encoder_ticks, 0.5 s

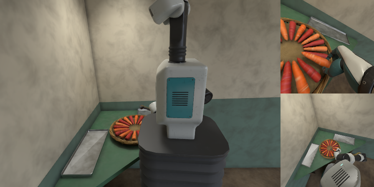R joints -56 31 133 -17 -91 131, 106 -414 92, 14 -3 -99, -21 -98 0, 14, tips 15 27 124, 15 66 125, 7 45 62, -10 42 56, -22 42 51. Torso joints 453. Base. Camera 45 610 717, 14 -93 -34, -99 -13 -5
1416,2398,3563,1853,1014,3533,14,15,27,124,15,66,125,7,45,62,-10,42,56,-22,42,51,453,0,0,2048

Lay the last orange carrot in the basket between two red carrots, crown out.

1425,2389,3560,1849,1012,3523,0,17,45,118,18,47,119,7,45,63,-10,42,56,-21,41,51,453,0,0,2048
